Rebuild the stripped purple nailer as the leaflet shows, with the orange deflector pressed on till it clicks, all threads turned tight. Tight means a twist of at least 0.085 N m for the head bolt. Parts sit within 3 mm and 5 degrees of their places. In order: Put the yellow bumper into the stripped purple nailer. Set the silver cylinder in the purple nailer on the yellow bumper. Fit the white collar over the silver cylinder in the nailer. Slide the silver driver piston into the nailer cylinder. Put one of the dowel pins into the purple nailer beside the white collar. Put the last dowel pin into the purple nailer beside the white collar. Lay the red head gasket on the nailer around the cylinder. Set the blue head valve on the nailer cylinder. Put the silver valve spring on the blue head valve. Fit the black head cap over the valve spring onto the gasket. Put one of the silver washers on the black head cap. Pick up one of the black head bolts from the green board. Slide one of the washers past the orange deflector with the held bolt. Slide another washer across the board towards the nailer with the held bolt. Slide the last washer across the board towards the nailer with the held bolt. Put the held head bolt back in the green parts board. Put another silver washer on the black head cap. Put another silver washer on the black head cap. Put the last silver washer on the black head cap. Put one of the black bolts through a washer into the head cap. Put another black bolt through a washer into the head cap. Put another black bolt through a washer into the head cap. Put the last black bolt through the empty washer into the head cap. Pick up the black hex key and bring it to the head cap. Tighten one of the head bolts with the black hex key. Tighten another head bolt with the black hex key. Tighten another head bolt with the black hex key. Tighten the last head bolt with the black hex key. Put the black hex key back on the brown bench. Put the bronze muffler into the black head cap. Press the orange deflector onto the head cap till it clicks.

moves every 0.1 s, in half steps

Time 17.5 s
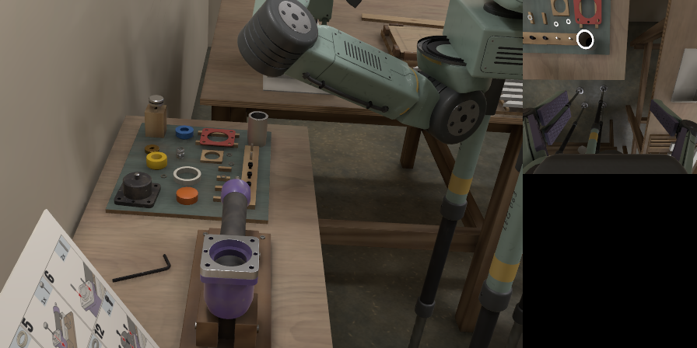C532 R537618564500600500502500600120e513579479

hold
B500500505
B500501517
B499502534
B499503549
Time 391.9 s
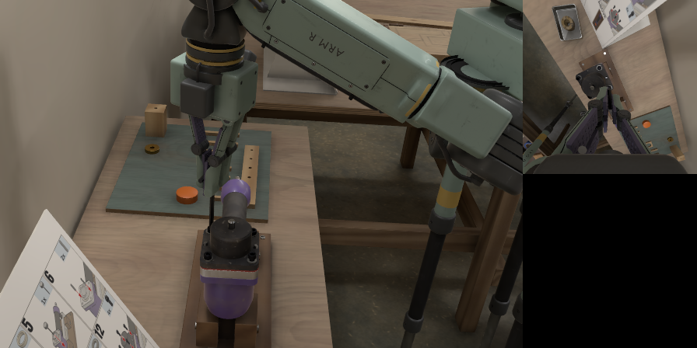C532 R492600413499600501411499546004e573579404

hold
hold
R501502498499484497500
R503502499499466497500
R503494499498472499500
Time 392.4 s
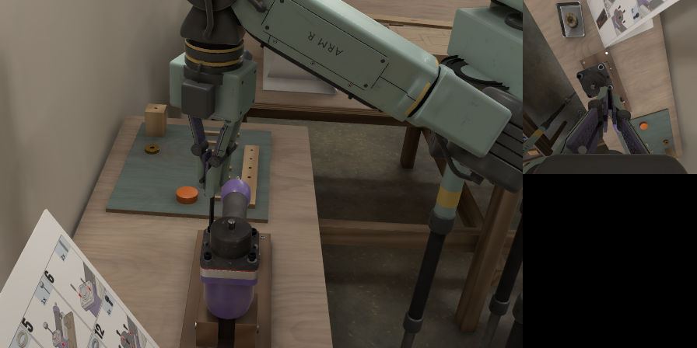C532 R492600413500600500407500536004e573579404

R501488498500482500500
R501488498500474500500
R499494497500452500500
R499496494500424500500
R499494490500400500500
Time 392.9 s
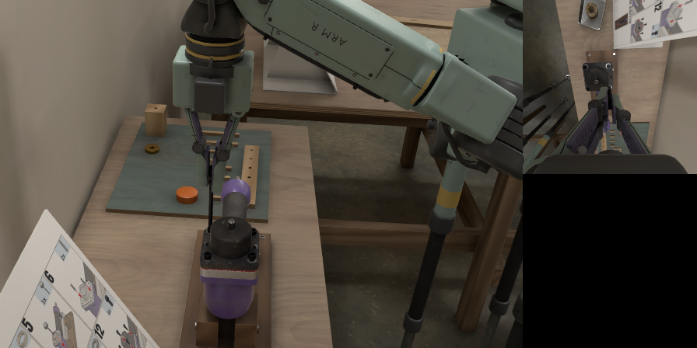C532 R492598412500600500400500497004e574575406

R499492487500392500500
R497492486500390500500
R496496483500390500500e511466519
R500498481499390502500e508482510
R502498478499388502500e506496502
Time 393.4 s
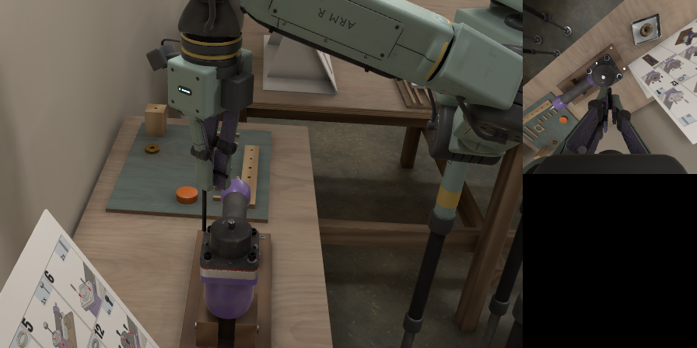C532 R492597408500600500449500414004e576568410

R504500476500386500500e504498500
R508500477500388500500e507500497
R511500479500390500500e512500496
R516500482500390500500e513504494
R520500484500388500500e520498499
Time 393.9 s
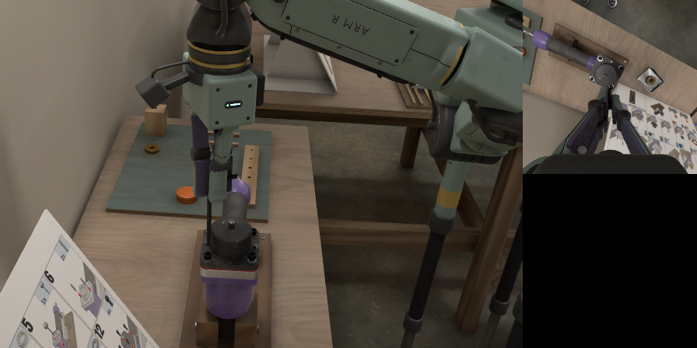C532 R494597403500600500549500413004e579568409

R522500488500388500500e520502494
R522498492500388500500e521496497
R522500495500386500500e520502494
R521500497501390498500e520498499
R518500497501390498500e516502498
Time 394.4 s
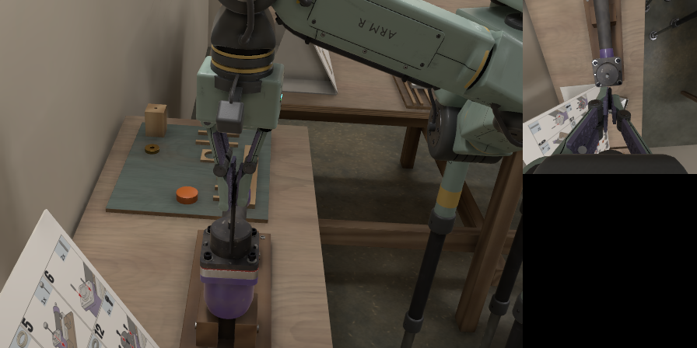C532 R500597400500600500600500497004e585568408

R516500498500388500500e512510493
R513500499500388500500e512508493
R511500498500390500500e507510493
R507500500500414500500e503508495
R504502500501444498500
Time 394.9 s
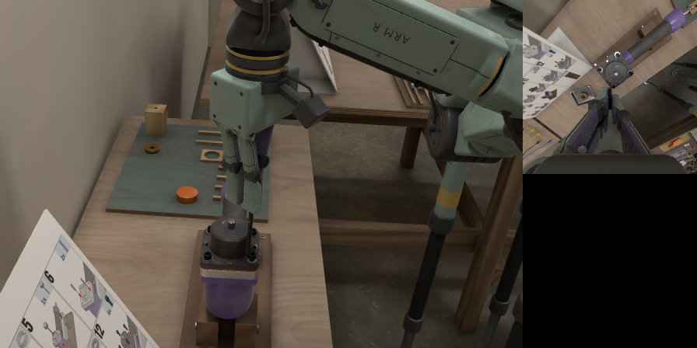C532 R504597400500600500560500580004e587570406

R502500501501470498500
hold
hold
hold
R504502505499502502500
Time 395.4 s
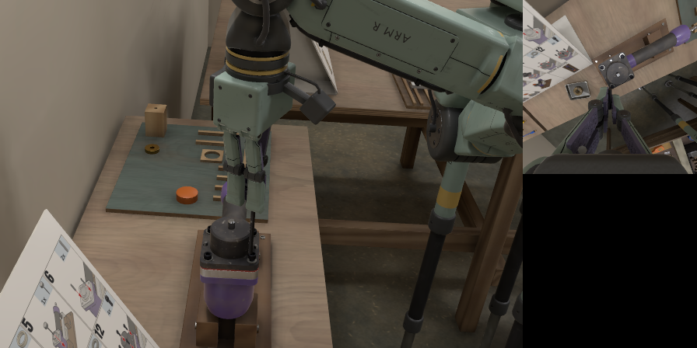C532 R504597400501600500549500587004e587569407

R507506507
R507508504
R503510502
R499508502
R500508500
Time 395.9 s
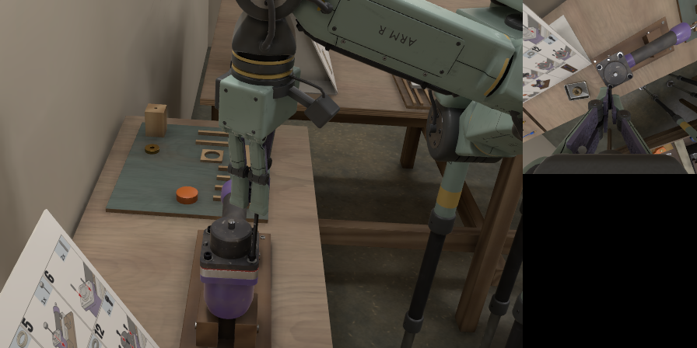C532 R505598401500600499550501587004e589569406

hold
hold
R500500500e496510495
R498492499e492512495
R494488494
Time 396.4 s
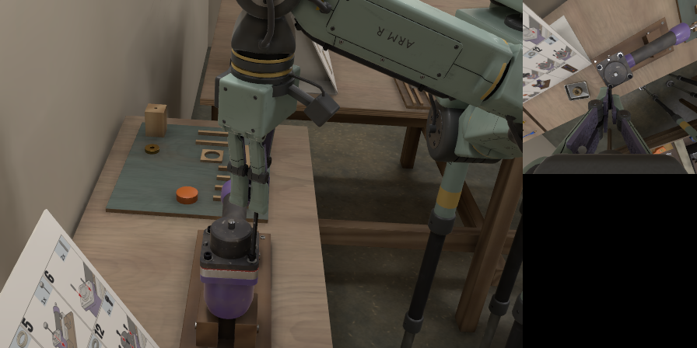C532 R505598401500600500550500587004e589571406

R494490491
R495496492
hold
hold
hold
R503500502500508500500
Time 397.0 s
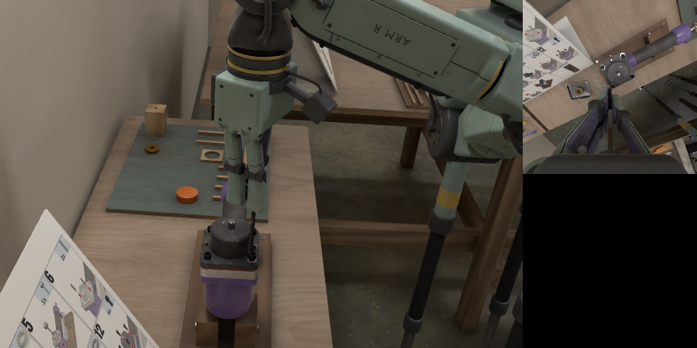C532 R504597400500600500550500587004e587570406

R504502505500516500500
R505504508500522500500
R505506508500524500500
R504508505500518500500
R501508503502510501500
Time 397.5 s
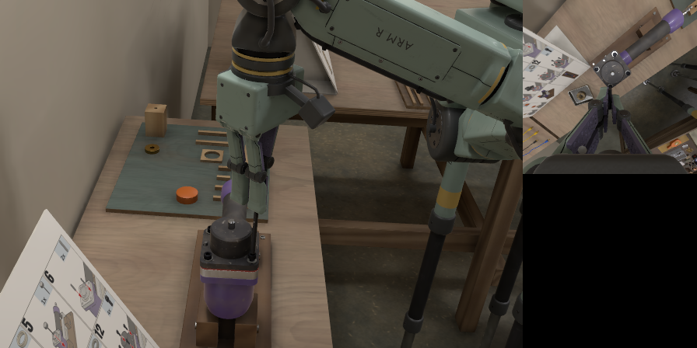C532 R505598401500600499564501577004e588572405

R500508500
R500508500
R500508500
hold
hold
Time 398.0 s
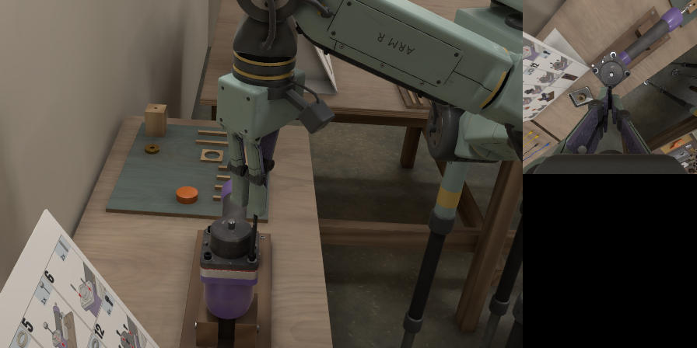C532 R505599402499600500565501576004e589573404

R501498498
R499490497
R496488495
R493490493
R493496493498500499500
